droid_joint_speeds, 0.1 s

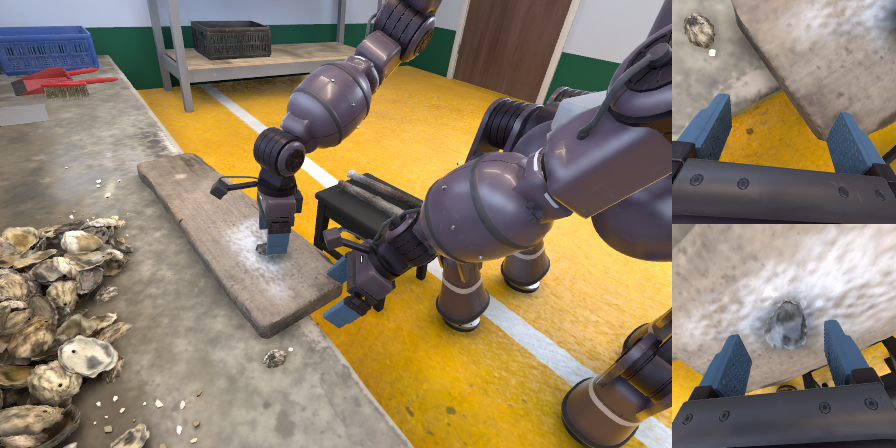R joints 39 32 -9 76 23 -59 30, 565 -360 80, 10 -3 -99, -26 -97 1, 72. L joints 78 -7 -101 27 -20 -30 104, 526 -188 47, 52 -38 -77, -59 -81 0, 94. Torso joints 24. Camera 814 186 517, -49 -67 -56, -83 56 6

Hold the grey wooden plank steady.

[0.06, -0.02, -0.01, -0.13, 0.01, 0.06, -0.03, 0.23, -0.02, -0.06, -0.01, -0.14, -0.06, 0.07, 0.06, 0.00, 0.000]
